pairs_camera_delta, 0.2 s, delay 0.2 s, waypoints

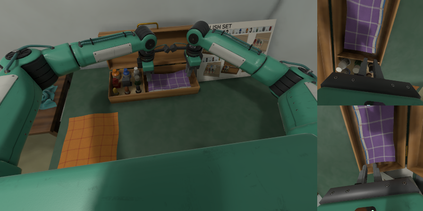R 154 -172 707, 0 52 85, -13 -85 51, 18. L -51 -145 693, 0 52 85, 14 84 -52, 17. Base. Head -8 58. Camera 1414, 0 -53 -85

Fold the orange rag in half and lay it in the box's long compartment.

R: position x=-12 y=+64 z=-39 rotation rx=-0.3 ry=+0.1 rz=-0.1 grip=+5 | L: position x=-12 y=+65 z=-39 rotation rx=-0.4 ry=+0.0 rz=+0.0 grip=+3 | base forward=+0 left=+0 turn_left=+0.0 | head pan=-0.1 tilt=+0.0
